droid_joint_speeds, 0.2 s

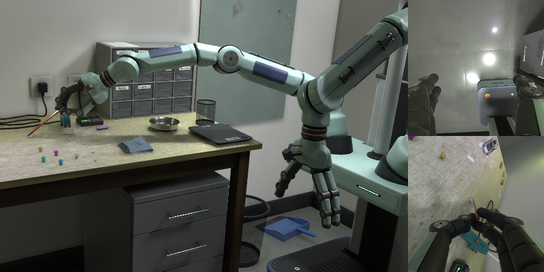R joints 17 59 -6 36 -44 32 35, 935 -616 106, 69 -40 -60, 35 -54 77, 0, tips 0 -8 176, 15 10 177, -15 3 175. L joints -20 30 -21 102 -28 60 83, 581 235 34, 0 0 -100, 0 -100 0, 152, tips 0 92 177, 15 -91 178, -15 -91 178. Torso joints 316. Camera 1405 999 532, -53 -80 -29, -84 54 6

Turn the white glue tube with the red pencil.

[0.00, 0.00, 0.00, 0.00, 0.00, 0.00, 0.00, 1.00, 0.000, 0.000, 0.000, 0.000, 0.000, 0.000, 0.000, 0.000, 0.000, 0.00, 0.00, 0.00, 0.00, 0.00, 0.00, 0.00, 0.00, 0.000, 0.000, 0.000, 0.000, 0.000, 0.000, 0.000, 0.000, 0.000, 0.000]
